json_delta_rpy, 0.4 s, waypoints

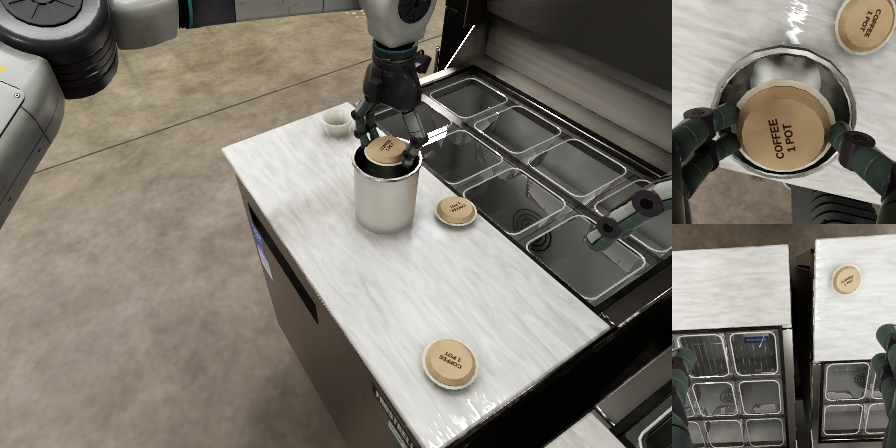R 580 -19 366, 0 0 -100, 0 100 0, 126, tips 0 -75 146, 12 74 147, -12 74 147. L 661 429 163, -1 2 -100, 23 -97 -2, 61, tips 0 40 145, 12 -38 146, -12 -38 146. Camera 320 -30 599, 31 61 -73, 86 -51 -5

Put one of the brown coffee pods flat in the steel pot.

{"right": {"position": {"x": 0.0, "y": 0.3, "z": 0.0}, "rotation": {"roll": 0.0, "pitch": -0.1, "yaw": 0.0}}, "left": {"position": {"x": -0.8, "y": 1.0, "z": 0.1}, "grip": 0.51, "thumb": {"thumb_x": 0.0, "thumb_y": 2.6, "thumb_z": 0.0}, "index": {"index_x": 0.0, "index_y": -1.6, "index_z": 0.0}, "middle": {"middle_x": 0.0, "middle_y": -1.7, "middle_z": 0.0}}}
